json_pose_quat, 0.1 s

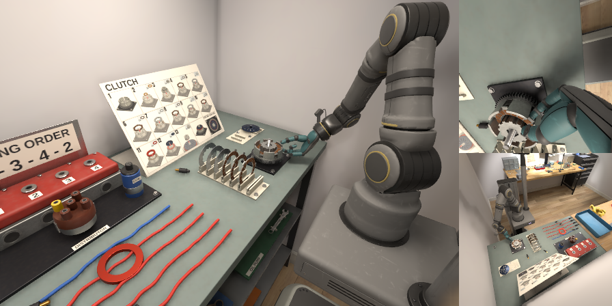R 365 -166 61, 86 49 -11, -14 3 -99, 6, tips 13 26 105, 13 52 106, 5 36 62. Base. Camera 121 536 452, 48 -72 -51, -82 -57 3
{"arm": {"position": [0.365, -0.166, 0.061], "rotation": [0.593, -0.625, 0.405, -0.306], "gripper": 0.006, "thumb": [0.013, 0.026, 0.105], "index": [0.013, 0.052, 0.106], "middle": [0.005, 0.036, 0.062]}, "base": [0.000, 0.000, 0.000]}

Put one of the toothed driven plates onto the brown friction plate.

{"arm": {"position": [0.358, -0.170, 0.062], "thumb": [0.013, 0.026, 0.104]}}
